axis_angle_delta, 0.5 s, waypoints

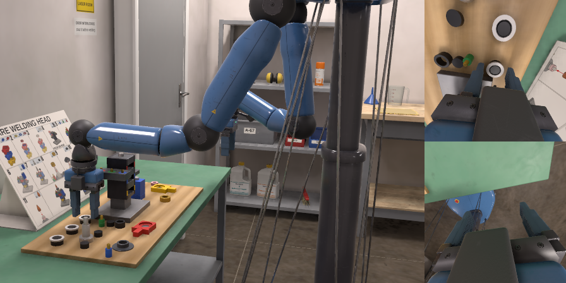R 292 -325 970, 0 0 -100, 0 -100 0, 94. L 562 284 902, 0 0 -100, 100 0 0, 45. Base. Camera -88 1485 1395, 23 -95 -21, -97 -24 3

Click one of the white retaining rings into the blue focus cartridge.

right position: 0.0 0.0 0.0
left position: 0.1 0.0 -0.5; rotation: 0.06 -0.99 -0.09 0.1; gripper: 3.1
base: 0.0 0.0 0.0
